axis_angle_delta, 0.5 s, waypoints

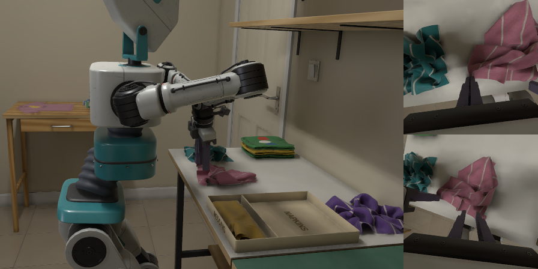R 322 40 70, 13 29 -95, 11 -96 -28, 30. L 340 205 33, 0 0 -100, -1 -100 0, 2. Base. Camera -30 -1318 513, 23 94 -23, 97 -23 5

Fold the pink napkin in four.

right position: -1.3 -2.6 -2.9; rotation: -0.90 0.42 -0.08 17.7
left position: 0.0 0.0 0.0; gripper: 0.0
base: 0.0 0.0 0.0
